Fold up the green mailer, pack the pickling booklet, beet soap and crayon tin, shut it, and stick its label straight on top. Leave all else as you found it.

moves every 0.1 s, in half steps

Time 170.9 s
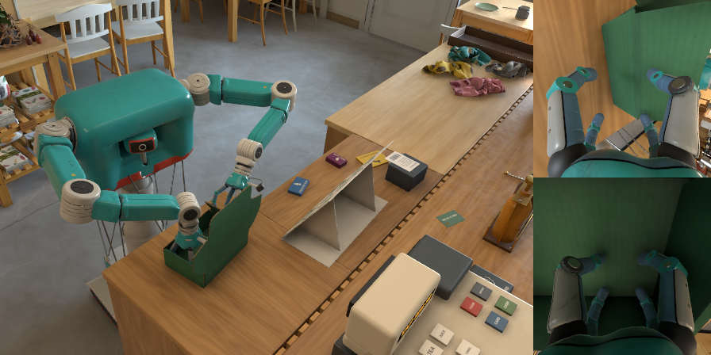C539 R455790503501600500402501479063t500462624i537500623m500538623r462500623e387717483 L480776541470574440523444420088t500551623i551500623m500450623r451500622e527720639

L468490450508498493500r499500501e491494427
Rt500500499 L465494450515496487500t500498500i499500500m500501500r500500501e485488415
L469502458523494483500i498500500r500500501e479484410
Ri504500501 L479508471527494481500t500497500i497500500m500503500r502500501
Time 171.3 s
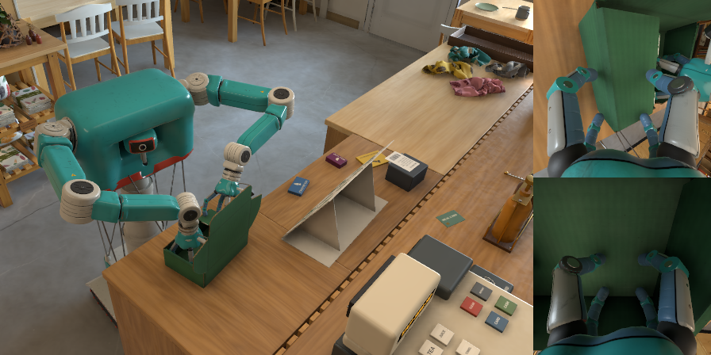C539 R455790503500600500402500479063t500462623i537500623m500539623r462500623e387717483 L474775533478583449520453414086t500549623i550500623m500450623r450500623e524717622

L488512483529494479500t500495500i493500500m500507500r508500500
Rm500501501 L492514491529494479500t500489500i484500499m500516499r517500499
L495516496525496481500t500495500i491500500m500509500r511500500
L498520496519496485500r508500500
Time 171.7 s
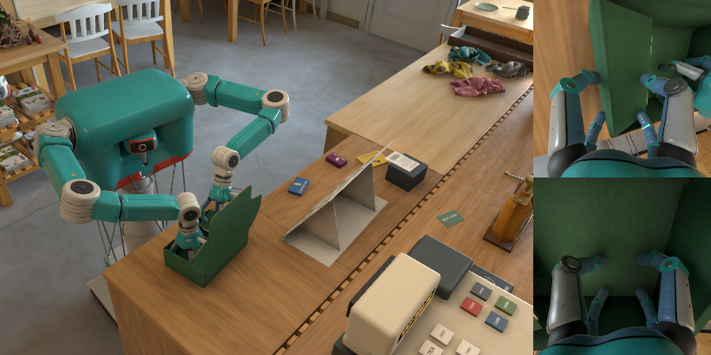C539 R455790503500600500402500479063t500462623i537500623m500539623r462500623e387717483 L473778532492594466518468407072t500541623i544500623m500456623r459500623e519713609

L500522497513498490500t500501500i498500500m500502500r499500500
L500522500508498493500i499500500m500501500r501500500
Rr498500501 L500520500505500496500t500494499i493500499m500508499r507500499
Ri505500501m500500501 L502518501t500488498i483500497m500517497r518500497
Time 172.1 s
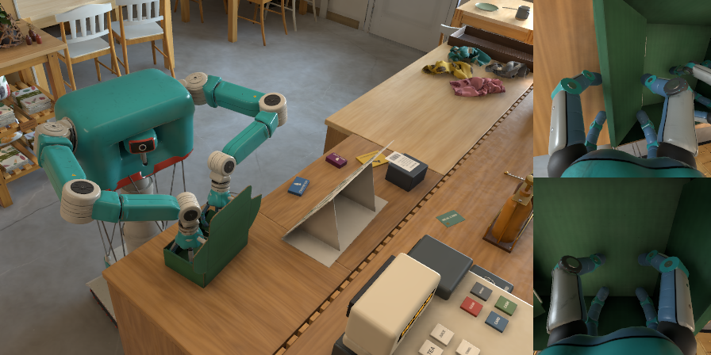C539 R455790503500600500402500479063t500462623i537500623m500539623r462500623e387717483 L473783532496596472517473405068t500540623i542500623m500458623r460500623e517714604

L503516502t500479495i471500492m500530492r530500491
Ri505500502r497500502 L503514502t500480494i469500490m500531490r531500489
L500512500t500488496i476500492m500524492r521500492
Rr497500502 L498510496t500508504i505500503m500496503r492500505
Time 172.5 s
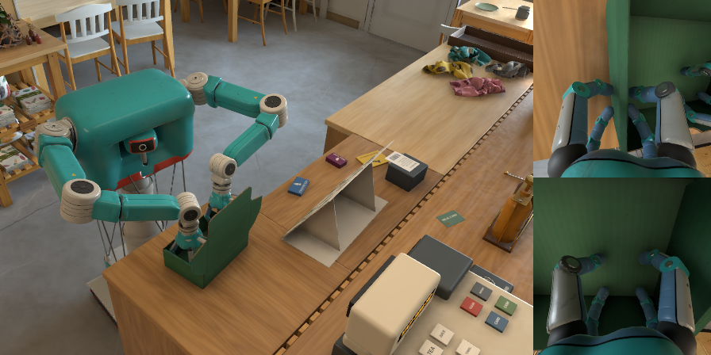C539 R454790503500600500402500479064t500462623i539500623m500539623r464500623e387717483 L475786534497596473517474405031t500519617i523500619m500475619r485500617e517715605

Rm500499501 L496508495i509500505m500493505r481500508
Rr495500502 L498512496t500509504i507500504m500493504r488500506
L502512501t500498500i496500500m500503500r502500500
R498518503m500498500r494500501 L505508504t500491498i486500496m500513496r516500495
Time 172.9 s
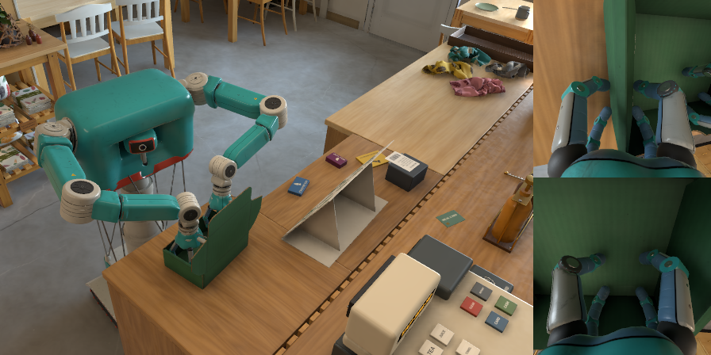C539 R455790503500600500402500479063t500462623i539500624m500539624r464500623e387717483 L474788534496596472517473405045t500528622i529500623m500470623r472500623e517717605

Ri502500500 L505506504t500483494i475500490m500525490r527500488
Rr493500501 L505504504t500483493i475500488m500525488r528500486
L502500501t500481489i470500481m500531481r532500479
Ri501500501 L500498500t500484491m500527483r529500480
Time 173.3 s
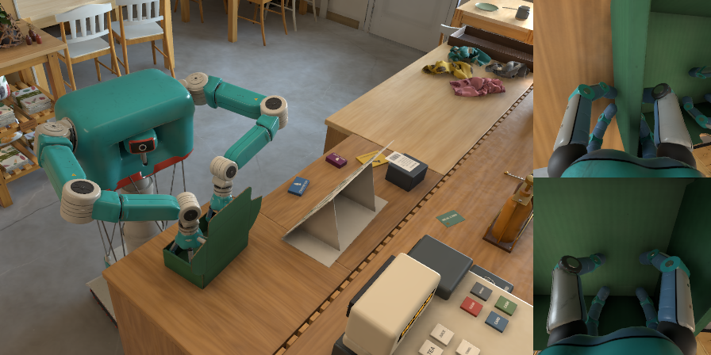C539 R455790503500600500402500479064t500462623i539500623m500539623r464500623e387717483 L475789535496596473517474405020t500516618i516500619m500483619r485500619e518717606

Rm500497500r492500502 L500498500m500526483
L501494498i477500485m500523485
Ri500500501r491500502 L501494498497500500500
L501494498496500499500i480500486
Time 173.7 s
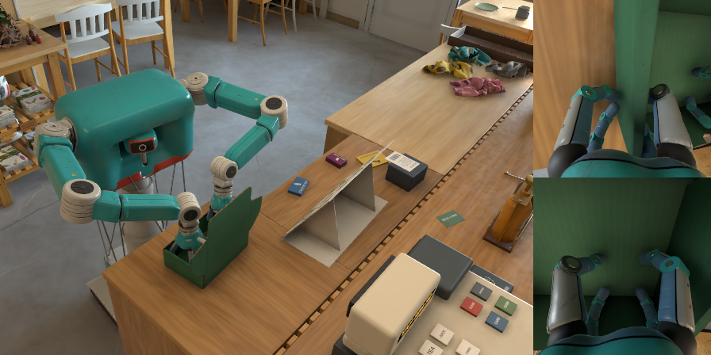C539 R455790503500600499402500479064t500462623i539500623m500539623r464500623e387717483 L475790535497596472517473405016t500515618i513500617m500486618r486500619e518718606

Rm500496500 L501494498495500496500m500520486
Rr490500502 L500494497495500494500
Ri499500501 L500494497495500491500t500487492
L500494497493500492500i481500487m500519487
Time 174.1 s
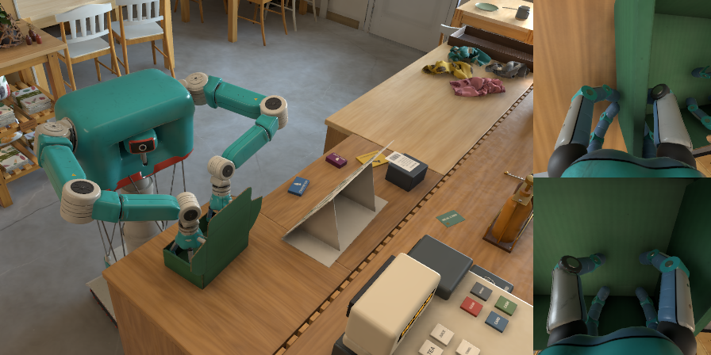C539 R455790503500600499402500480063t500462623i539500623m500538623r464500623e387717483 L476790535502595470516470406015t500515618i513500617m500486617r486500619e518717606

Rm500496500r489500502 L500496497495500494500
Rm500496500 L500496497495500494500e498488496
Rr489500502 L500496497495500491500e495488491
Ri499500500 L500496497493502489500m500519488
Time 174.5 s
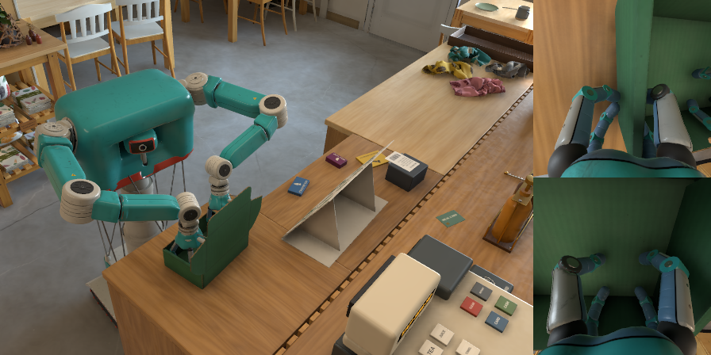C539 R455790502501600499402500480061t500462623i538500623m500536623r463500623e387717483 L476789535506595469516468406015t500515618i512500617m500487617r486500619e517716605

Ri499500500r488500501 L500496497495502491500
Li482501487
Rt500500501i499500501 Lt500487491i482501487m499518488r524501482
Rm500500499
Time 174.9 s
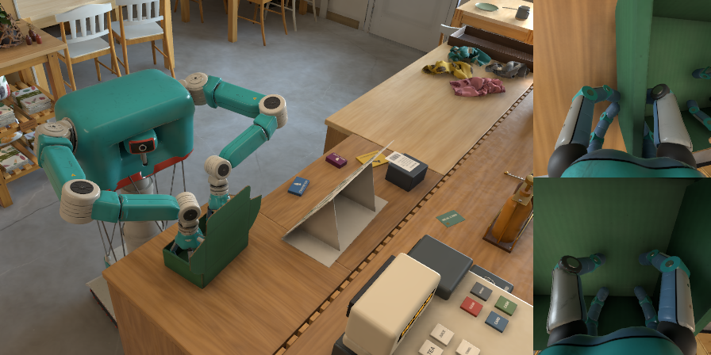C539 R455790502501600499402501480060t500462623i538500623m500536623r461500623e387717483 L476789535507595469515468407015t500515618i512500617m500487617r486500619e517715604

Rr489500502
Ri498500501
R496512505t500504500i495500500m500496500r498500501 Lt500489493i485501490m499515491r522501485
R496486505t500511500i488500500m500494501r510500501e502486501 Lt500494496i491501494m499509495r516501490
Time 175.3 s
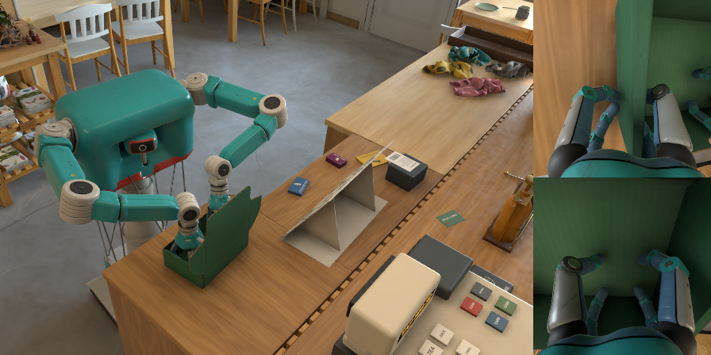C539 R455790502501600500402501480057t500463623i538500623m500534622r460500623e387717483 L476789535507595468515468407015t500515618i512500617m500487617r486500619e517716604

R496454505t500505500i495500500m500496501r505500500 Lt500497498i495501497m499505498r512501493
R502424504503506500500t500505500i495500500m500496500r506500499 Lt500499499i498502499m498501500r509502495
R509416507507516501500t500505500i495500500m500495500r507500499 Li500502500m498499501r507502496
R526436512517540501500i495500500m500495500 Lt499500500i502502501m498497502r506502497
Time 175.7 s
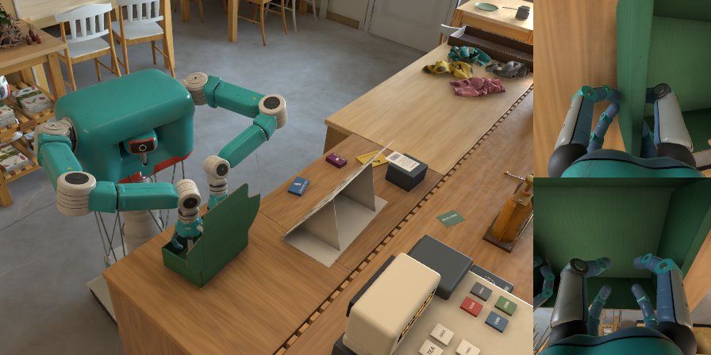C539 R456776504500600504401501488043t500472623i529500623m500529623r468500623e386709483 L476789535509594467514466407017t500517618i513500617m500486618r486500619e517715604

R541460519527564501500t500505500i495500500m500495500 Lt500501500i503502501m498496502r504502497
R550472526534578499500t500505500i495500500m500495500r505500500 Li503502501m498497501r503502498
R555474527537586498500t500505500i495500500m500495500r505500500 Lt500496500i498502500m498503500r507502498
R556474528538590499500t500505500i495500500m500495500 Lt500498501i496500500m500505499
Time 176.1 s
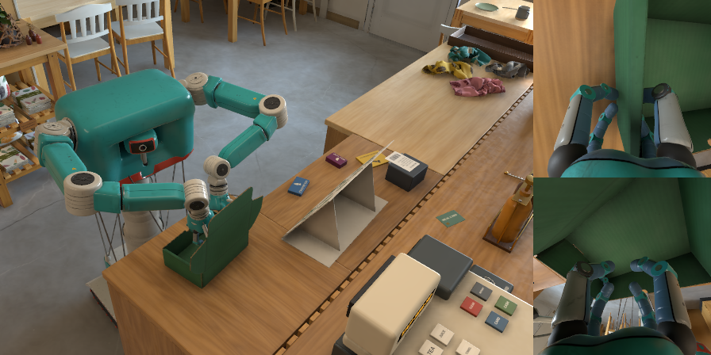C539 R467770510510596527411496545032t500478623i524500623m500523623r474500623e390711485 L476789535509594467514466407019t500516619i515500619m500483619r487500619e517715604

R556476528538590499500t500505500i495500500m500495500r505500500
R555476530538590499500t500505500i495500500m500495500r505500500 Lt500499500i496500499m500506498
R555476530538588499500t500505500i495500500m500495500r505500500 Lt500498500m500505498
R551482532533574500500t500505500i495500500m500495500r505500500
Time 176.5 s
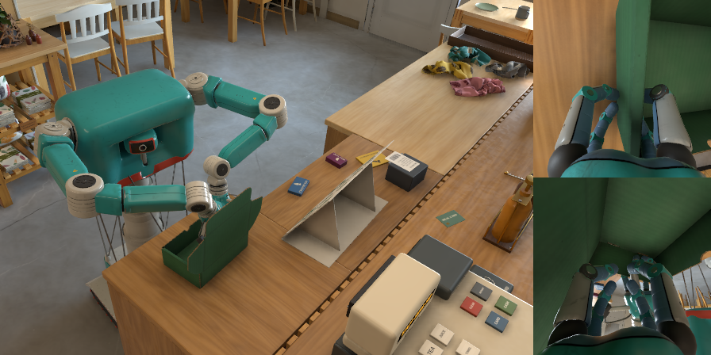C539 R480765516531586540455476586021t500484623i518500623m500518623r479500623e391713485 L476789535509594467514466407018t500516620i514500619m500484620r487500620e517715604

R550492536528558499500t500505500i495500500m500495500r505500500
R551506539520534500500t500505500i495500500m500495500r505500500
R548516540513512503500t500505500i495500500m500495500r505500500
R529512528t500505500i494500500m500494500r505500500
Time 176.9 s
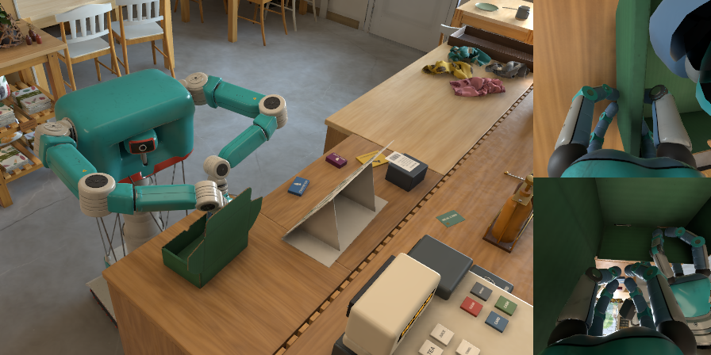C539 R490767525538581544474463589009t500490623i513500623m500513624r485500623e397716490 L476789535509594467514466407018t500515620i514500619m500484620r487500620e517715604

Rt500505500i494500500m500494500r505500500
R499498502500500497500t500506500i494500500m500494500r505500500 Lm500504499
Rt500505500i494500500m500494500r505500500 Lr506500498
Ri493500499m500494499r506500499 Lt500501500i501500501m499500500r502500500
